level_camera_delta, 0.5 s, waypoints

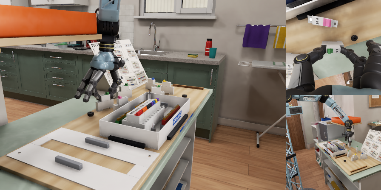R -153 275 918, -6 100 -6, -70 -9 -71, 39, tips 0 -32 175, 30 105 170, 0 30 178, -30 105 172. Camera 352, 1 29 96, 100 -2 0

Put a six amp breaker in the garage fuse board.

R532447506500500500485t500519494i500489506m500471489r500499500
